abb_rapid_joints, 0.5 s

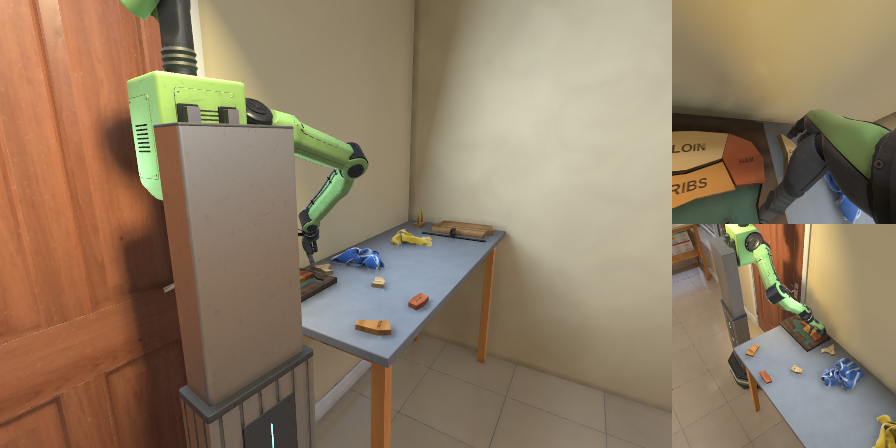R joints -48 69 96 -38 93, 271 -565 966, -6 -15 -99, 79 -61 5, 72, tips 15 -13 123, 16 105 124, 6 44 74, -10 41 66. Torso joints 927. Base. Camera -674 362 1420, 64 -73 -23, -76 -65 -2
MoveAbsJ [-48.3,69.3,96.5,-37.6,93.1], vmax, fine, tool0;
g_MoveTo 71.9;
Set_thumb [14.7,-12.6,122.8];
Set_index [15.6,105.1,123.5];
Set_middle [6.1,43.6,74.1];
Set_ring [-9.9,40.5,66.0];
Set_torso [927.4];
Set_base [0.0,0.0,0.0];

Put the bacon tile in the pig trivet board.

MoveAbsJ [-54.9,70.5,90.4,-39.7,136.9], vmax, fine, tool0;
Set_thumb [14.8,-12.6,123.1];
Set_index [15.6,105.3,123.4];
Set_middle [6.1,43.7,73.9];
Set_ring [-9.9,40.6,65.5];
